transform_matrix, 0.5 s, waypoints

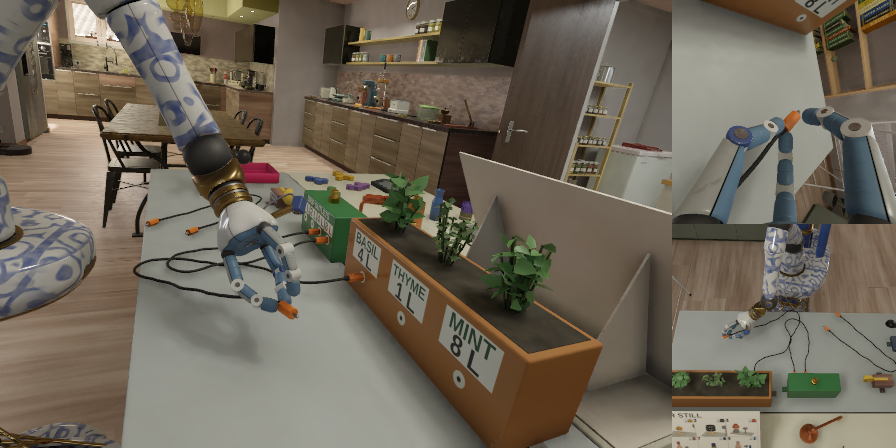R 548 -213 92, 43 -65 -62, -54 -74 40, 21, tips 0 -8 148, 28 16 146, -11 9 147. Base. Camera 487 -693 376, 24 91 -33, 97 -22 11
matrix: 0.721 -0.545 0.428 0.548 -0.169 -0.737 -0.654 -0.213 0.672 0.400 -0.624 0.092; gripper: 0.021; thumb: 0.000 -0.008 0.148; index: 0.028 0.016 0.146; middle: -0.011 0.009 0.147
base: 0.000 0.000 0.000

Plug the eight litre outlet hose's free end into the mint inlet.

matrix: 0.693 -0.068 0.718 0.609 0.229 -0.923 -0.309 -0.293 0.683 0.379 -0.624 0.092; gripper: 0.005; thumb: 0.000 -0.003 0.145; middle: -0.006 0.001 0.143
